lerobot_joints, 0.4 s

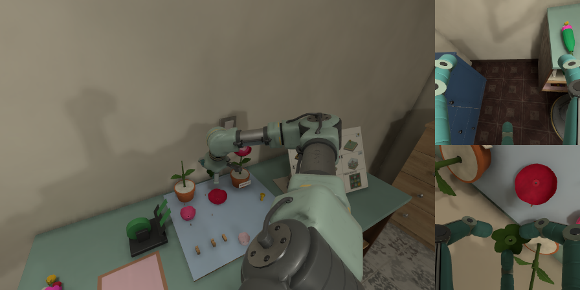R joints 43 94 -58 107 81 -76 -19, 394 -631 158, 31 -36 -88, 45 87 -20, 39, tips 0 -30 133, 23 12 132, -23 13 132. L joints -5 66 65 133 -125 124 -106, 334 434 402, 73 -24 -64, -15 -97 19, 142, tips 0 82 147, 71 -41 147, -71 -41 147. Torso joints 468. Base. Head -61 31. Camera 67 -79 668, 42 -75 -51, -87 -49 0
{"right_j1.pos": 42.7, "right_j2.pos": 93.7, "right_j3.pos": -58.2, "right_j4.pos": 107.1, "right_j5.pos": 80.7, "right_j6.pos": -75.6, "right_j7.pos": -19.4, "right_grip.pos": 28, "right_thumb_x.pos": 0.0, "right_thumb_y.pos": -30.5, "right_thumb_z.pos": 132.8, "right_index_x.pos": 22.9, "right_index_y.pos": 12.5, "right_index_z.pos": 132.0, "right_middle_x.pos": -23.0, "right_middle_y.pos": 12.9, "right_middle_z.pos": 131.7, "left_j1.pos": -5.3, "left_j2.pos": 66.3, "left_j3.pos": 64.9, "left_j4.pos": 133.1, "left_j5.pos": -125.0, "left_j6.pos": 124.0, "left_j7.pos": -105.8, "left_grip.pos": 100, "left_thumb_x.pos": 0.0, "left_thumb_y.pos": 82.0, "left_thumb_z.pos": 146.6, "left_index_x.pos": 71.1, "left_index_y.pos": -41.0, "left_index_z.pos": 146.5, "left_middle_x.pos": -71.1, "left_middle_y.pos": -41.0, "left_middle_z.pos": 146.5, "t1.pos": 467.5, "forward.pos": 0.0, "left.pos": 0.0, "turn_left.pos": 0.0, "pan.pos": -60.6, "tilt.pos": 30.6}

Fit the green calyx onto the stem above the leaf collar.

{"right_j1.pos": 65.1, "right_j2.pos": 72.4, "right_j3.pos": -49.6, "right_j4.pos": 82.9, "right_j5.pos": 111.7, "right_j6.pos": -119.3, "right_j7.pos": -34.2, "right_grip.pos": 25, "right_thumb_x.pos": 0.0, "right_thumb_y.pos": -30.0, "right_thumb_z.pos": 132.4, "right_index_x.pos": 20.4, "right_index_y.pos": 11.7, "right_index_z.pos": 131.2, "right_middle_x.pos": -20.8, "right_middle_y.pos": 12.5, "right_middle_z.pos": 131.0, "left_j1.pos": -5.3, "left_j2.pos": 66.2, "left_j3.pos": 64.9, "left_j4.pos": 133.0, "left_j5.pos": -125.0, "left_j6.pos": 124.0, "left_j7.pos": -105.8, "left_grip.pos": 100, "left_thumb_x.pos": 0.0, "left_thumb_y.pos": 82.0, "left_thumb_z.pos": 146.6, "left_index_x.pos": 71.1, "left_index_y.pos": -41.1, "left_index_z.pos": 146.5, "left_middle_x.pos": -71.1, "left_middle_y.pos": -41.0, "left_middle_z.pos": 146.5, "t1.pos": 467.7, "forward.pos": 0.0, "left.pos": 0.0, "turn_left.pos": 0.0, "pan.pos": -60.6, "tilt.pos": 30.6}
